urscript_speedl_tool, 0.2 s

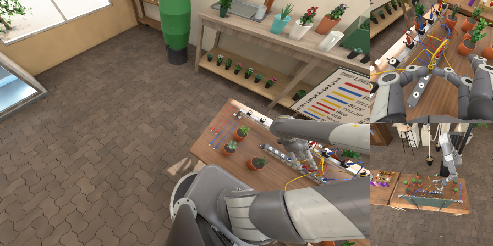R 642 670 201, 73 66 -20, -20 -6 -98, 6, tips 0 -18 159, 30 96 176, 0 12 161, -30 97 175. Base. Head 35 61. Camera 858, 0 87 49, 100 0 0

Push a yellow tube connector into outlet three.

speedl(in_tool([-0.135, -0.039, 0.119, -0.02, 0.40, 0.08]), a=5)
rq_move(255)
set_thumb([0.000, 0.000, 0.000])
set_index([0.000, 0.000, 0.000])
set_middle([0.000, -0.005, -0.004])
set_ring([0.000, -0.005, 0.003])
set_base([0.000, 0.000, 0.00])
set_head([0.00, 0.00])
